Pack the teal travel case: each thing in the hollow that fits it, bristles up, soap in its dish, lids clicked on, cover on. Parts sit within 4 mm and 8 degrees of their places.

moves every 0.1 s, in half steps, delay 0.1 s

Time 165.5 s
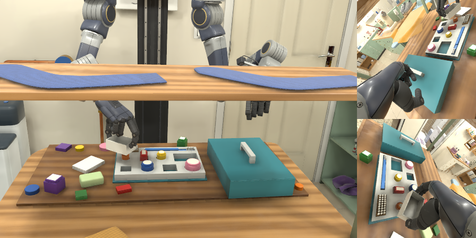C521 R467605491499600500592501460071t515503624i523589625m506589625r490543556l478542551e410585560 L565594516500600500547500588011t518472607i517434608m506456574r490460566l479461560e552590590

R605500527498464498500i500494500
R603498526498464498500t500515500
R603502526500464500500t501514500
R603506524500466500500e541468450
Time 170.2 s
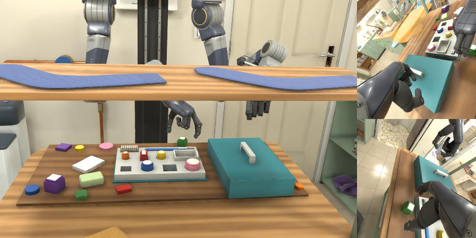C521 R509613530500600500595500470086t515496624i523597626m506597625r490540566l478539559e422592572 L566594516500600500547500588011t518472607i517434608m506456574r490460566l479461560e552590590

R498500502t500504500i500497500m500496500
Rt500512500i500489500m500488500
R500506502i500489500m500488500
R500528502t500511500i500489500m500488500e495502505
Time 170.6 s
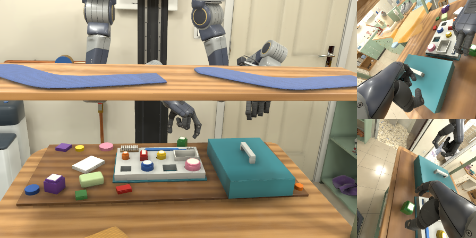C521 R509614530500600500595500470072t515503625i523590626m506590625r490540566l479539559e422592572 L566594516500600500547500588011t518472607i517434608m506456574r490460566l479461560e552590590

R498546502t500511500i500489500m500488500
R498534502t500510500i500489500m500488500
R497514504t500510500i500489500m500488500
Rt500509500i500487500m500488500
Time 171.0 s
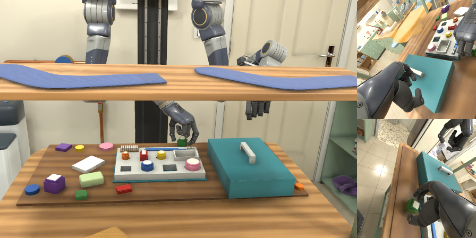C521 R509621530500600500595500470045t515516625i523577626m506575625r490540566l479539559e421593575 L565594516500600500547500588011t518472607i517434608m506456574r490460566l479461560e552590590

R498500502t500510500i500492500m500495500
Rt500509500i500494500m500495500
Rt500503499i500496499m500496499
Rt501514496i499490497m500490497r500500498l500500498
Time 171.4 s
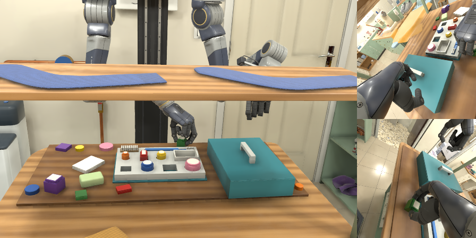C521 R509621530500600500595500470027t515525625i523568626m506567626r490540566l479539559e421593576 L566594516500600500547500588011t518472607i517434608m506456574r490460566l479461560e552590590

Rt502524491i498485495m499486494r500500497
R500498502i499488496m499488495l501500497
R498494502t502524492i499487496m499488495r500500497
R494478497500502500500t502523493m500488496r500500497l501501497
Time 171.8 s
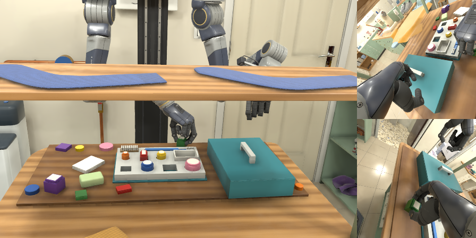C521 R509621530500600500595500470024t515526624i524565625m506565625r490540563l479539557e421593575 L566594516500600500547500588011t518472607i517434608m506456574r490460566l479461560e552590590

R491460492500506500500t502522494i498488497
R481452480500514500500t502521494i498489497m500489496r500500497l500500498
R469454466500522500500t502519495i498490497m500490496l500500498
R460462452500530500500t502517496i499491498m500491497r500501497l500500498
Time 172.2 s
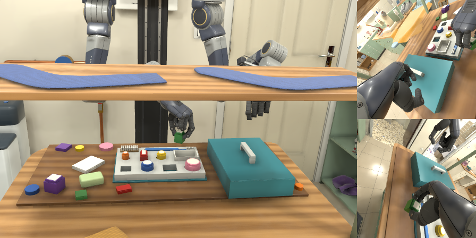C521 R506613526500600500593500463025t515525624i523565625m506564625r490540560l479540554e421592573 L566594516500600500547500588011t518472607i517434608m506456574r490460566l479461560e552590590

R454470447500534500500t501515496i499492498m500492497l500501498
R451480443500536500500t501514496i499493498m499493497r500501498
R451486443500538500500t501513497r499501498l500501499
R451492445500538502500i499494498l500501499
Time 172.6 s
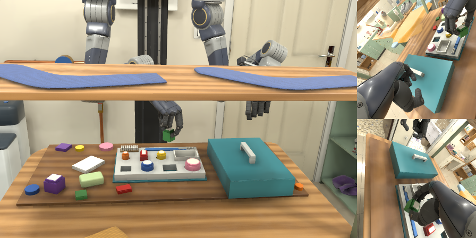C521 R496607514500600500580500440025t515524624i523565625m506564625r490541557l479540552e420592571 L565594516500600500547500588011t518472607i517434608m506456574r490460566l479461560e552590590

R451494445500536502500t501516496i500493498r499501499
R451498443500536500500t502518496m500493497r500502499
R451500443500536500500i499492498m500492497
R451500445500536500500
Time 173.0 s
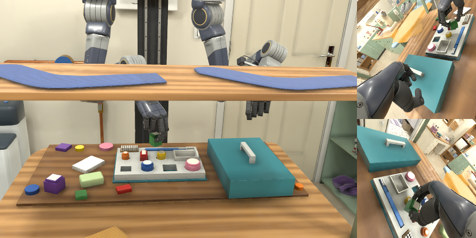C521 R486607501500600501560500420025t515524624i524565625m506564625r490543556l478541551e420591570 L565594516500600500547500588011t518472607i517434608m506456574r490460566l479461560e552590590

R451500445498538500500t501517496
R451504443498538502500
R453506445500536502500t501515496i499492498m500493497
R456508448500534500500
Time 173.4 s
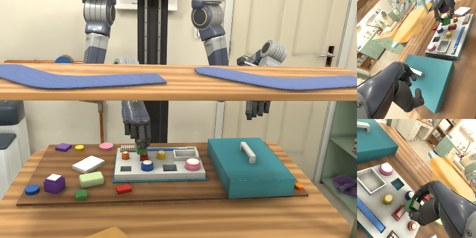C521 R475608488500600500535500406025t515525624i523565625m506564625r490543556l478541551e420590567 L565594516500600500547500588011t518472607i517434608m506456574r490460566l479461560e552590590

R460512452498530500500t501514497i499493498
R466518464498524500500
R476522475500518500500m499493498e495496491
R488516488e495496493
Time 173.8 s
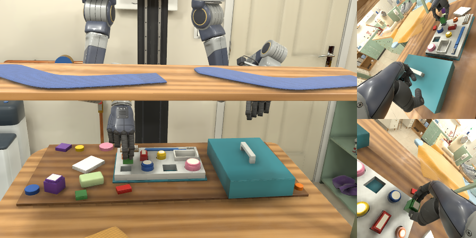C521 R467611479500600501514501401025t515524624i523565625m507564625r490543556l478541551e420589564 L565594516500600500547500588011t518472607i517434608m506456574r490460566l479461560e552590590

R496504497498502502500
hold
R499498504
hold
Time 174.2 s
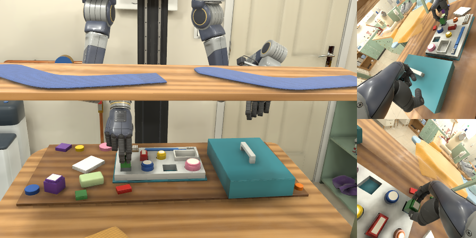C521 R466612477500600500512500401025t515524624i523565625m506564625r490543556l478541551e419588563 L565594516500600500547500588011t518472607i517434608m506456574r490460566l479461560e552590590

hold
R500506500500496500500t500513497
R500514500500494502500
R498522502
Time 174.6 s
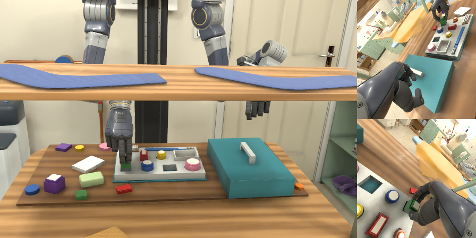C521 R466614477499600500514500401025t515524624i523565625m506564625r490543556l478541551e419588564 L565594516500600500547500588011t518472607i517434608m506456574r490460566l479461560e552590590

R498524502498498500500
R500514502
R500502502500500500500
hold
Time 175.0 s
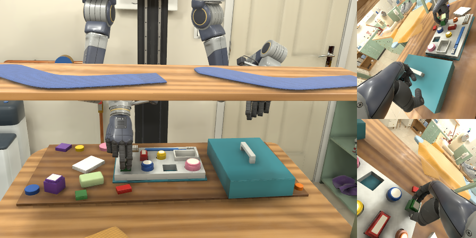C521 R466617477499600499515499401025t515524624i523565625m506564625r490543556l478541551e419589565 L565594516500600500547500588011t518472607i517434608m506456574r490460566l479461560e552590590

hold
R498508502t500507499i500497500m500497499
R498514502t501500500i500499500m500499500
R498510502t500498500i500501500m500501500
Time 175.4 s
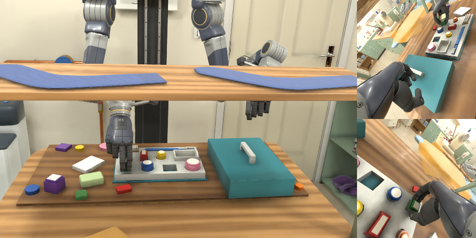C521 R466619477499600499515500401026t515524624i523565626m506565626r490543556l478541551e419589565 L565594516500600500547500588011t518472607i517434608m506456574r490460566l479461560e552590590

Rt500497500i500503500m500503500
R499494504t500497500i500505500m500504500
R496486501t500493500i500510500m500510500r500499502l500499501
R483474493500504500500t500486500i500517500m500517500r500496503l501497503
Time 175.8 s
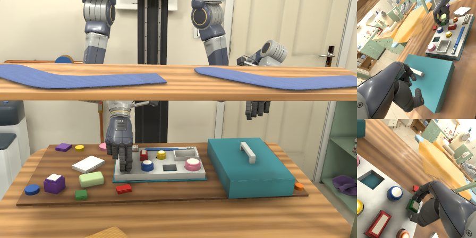C521 R466619477499600499515500401033t515520625i523569626m506568626r490543556l478541551e419589566 L565594516500600500547500588011t518472607i517434608m506456574r490460566l479461560e552590590

R464468486500510500500t500489500i500515500m500516500r500499505l500498505
R439472475500516500500r500499503
R423482466500522498500r500501505l500500502
R415490463500524498500r500499505l500501503
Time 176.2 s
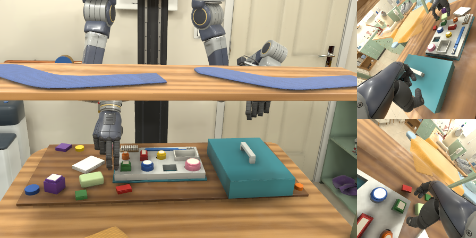C521 R456613473499600500506500400061t515509625i523585626m506585626r490541561l478539556e418588564 L565594516500600500547500588011t518472607i517434608m506456574r490460566l479461560e552590590

R413494462500524500500r500499505
R413496462500524500500r500500502
R415498463500524500500r500500501l501500501e479486478
R417500465500524500500
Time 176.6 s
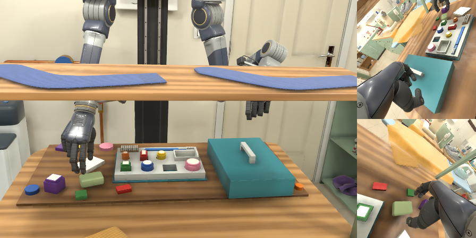C521 R438612464500600500487500401062t515508625i523585626m506585626r490540566l478540558e415587561 L565594516500600500547500588011t518472607i517434608m506456574r490460566l479461560e552590590

R421502466500522500500l501500501
R436504472498518500500l500499501
R452506481498514500500
R473504491
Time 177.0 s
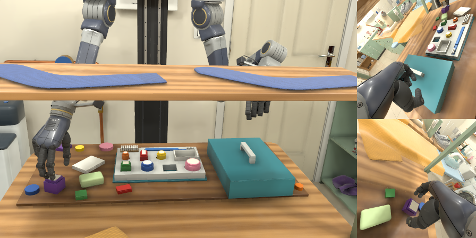C521 R422613457500600500472500404062t515508625i523585626m506585626r490540566l479539559e412584556 L565594516500600500547500588011t518472607i517434608m506456574r490460566l479461560e552590590

hold
hold
hold
hold
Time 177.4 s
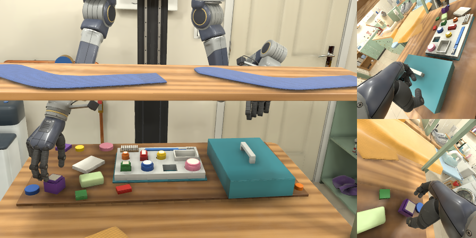C521 R420614456500600500471500404062t515508625i523585626m506585626r490540566l478539559e411583556 L565594516500600500547500588011t518472607i517434608m506456574r490460566l479461560e552590590

hold
R502500502
hold
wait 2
R500526502t500508500i500493500m500491500
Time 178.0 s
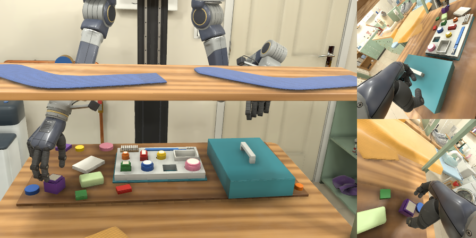C521 R420614456500600500471500404062t515508625i523585626m506585626r490540566l478539559e411583556 L565594516500600500547500588011t518472607i517434608m506456574r490460566l479461560e552590590

R500548502500502500500t500512500i500489500m500488500
R500538502i500489500m500487500
R500514502t500510500i500495500m500494500
Rt500503500i500494500m500495500
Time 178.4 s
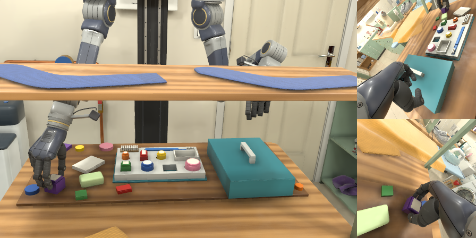C521 R420621456500600500470500405040t515519625i523575626m506573626r490540566l478539559e412584557 L565594516500600500547500588011t518472607i517434608m506456574r490460566l479461560e552590590

Rt500499500i500498500m500498499
Rt501511497i500492498m500491497r500500499l501500499
Rt502525493i499489497m500487495r500500497l501500497
Rt502527492i499488497m500487495
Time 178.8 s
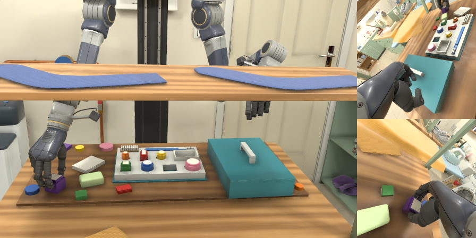C521 R420621456500600500470500405036t515520624i524571625m506571625r490540566l479539559e412585558 L565594516500600500547500588011t518472607i517434608m506456574r490460566l479461560e552590590

R500494502t502526493i499488497m500486496r500500497
R502478502t502523494m500487496r500500497l501501497
R506462503500498500500t502521495i499490498m499488497
R521450510500496500500t501519496m499489497r500500497
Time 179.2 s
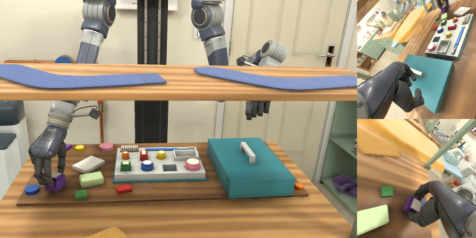C521 R420618456500600500470500405034t515521624i524571625m507570625r490540562l479539555e412584557 L565594516500600500547500588011t518472607i517434608m506456574r490460566l479461560e552590590

R538446515500494500500t501516496i499492498m499491497r500500497l500500498
R559452521500492500500t501514497i499493499l500500498
R579462526500488500500t501513498i499494499m500493498r500501497l500500498
R588474532500486500500t501512498i499495499l500501498
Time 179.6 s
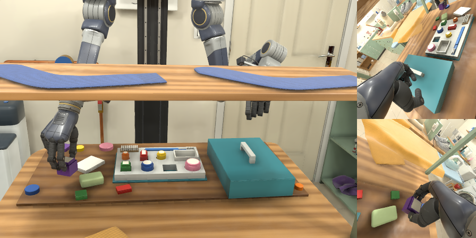C521 R431608460500600500475500403035t515520624i524571625m506570625r490540559l479540553e413584556 L565594516500600500547500588011t518472607i517434608m506456574r490460566l479461560e552590590

R592484532500486500500e515498495
R594492533502486500500r499501499
R594496533502484500500
R594496533500484500500t500513497r499501499l500501500
